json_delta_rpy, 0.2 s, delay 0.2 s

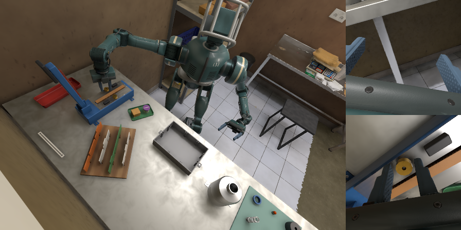R 423 -498 888, 1 0 -100, -64 77 -1, 33. L 382 277 744, 76 -65 -7, -61 -67 -42, 110. Base. Camera 975 -131 1585, -59 3 -81, -21 96 19

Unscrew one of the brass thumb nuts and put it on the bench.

{"right": {"position": {"x": -0.3, "y": 0.0, "z": 0.3}, "rotation": {"roll": 0.3, "pitch": 0.1, "yaw": 22.9}, "grip": 0.00}}
